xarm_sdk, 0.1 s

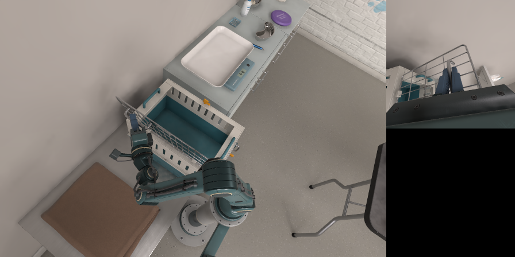R 487 33 542, 80 -60 -5, 0 -9 100, 8. Camera 193 289 1219, 13 -47 -87, -81 -56 17
arm.set_servo_cartesian([487.2, 33.4, 541.8, 92.9, -4.2, 53.1])
arm.set_gripper_position(60)

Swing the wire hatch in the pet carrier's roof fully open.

arm.set_servo_cartesian([489.5, 31.7, 538.9, 93.3, -4.5, 53.0])
arm.set_gripper_position(308)
